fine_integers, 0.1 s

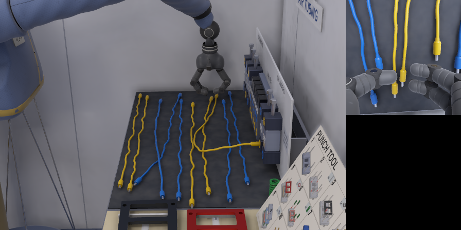R 822 200 43, 1 4 -100, -99 14 -1, 20, tips 0 -22 159, 15 20 160, -15 20 160. Base. Camera 774 -1792 821, -5 91 -40, 100 4 -3
82180,19964,4270,-20325,23509,324,1982,0,-2206,15876,1517,2025,16021,-1517,2026,16036,0,0,0

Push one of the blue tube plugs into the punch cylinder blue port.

82229,20006,3494,-20320,23486,310,1988,0,-2151,15927,1517,2000,16023,-1517,1994,16038,15,1,2
